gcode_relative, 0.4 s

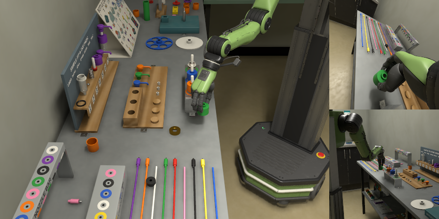R 682 -130 108, 0 0 -100, 100 6 0, 37, tips 15 21 124, 24 73 125, 7 73 125, -10 42 57. Base. Camera 1479 427 857, -57 -54 -62, -67 74 -3

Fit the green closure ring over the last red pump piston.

G91 G1 X-36.5 Y-37.8 Z68.1 A-0.1 B-0.1 C-5.9 S22.4
M100 (ring) 0.0 1.2 -1.0
